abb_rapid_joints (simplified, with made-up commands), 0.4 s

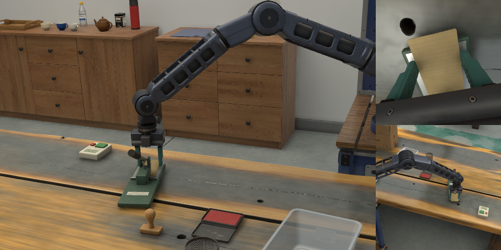R joints 67 61 13 66 -14 55 -69, 593 -882 36, 0 0 -100, -28 96 1, 65. Camera 2098 -42 800, -85 -39 -34, -40 92 -4
MoveAbsJ [67.4,61.2,13.1,65.6,-14.0,55.0,-69.2], v10, fine, tool0;
g_MoveTo 65.3;

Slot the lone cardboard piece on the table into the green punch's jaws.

MoveAbsJ [66.2,61.8,13.1,64.7,-13.9,55.2,-68.2], v50, fine, tool0;
g_MoveTo 62.0;
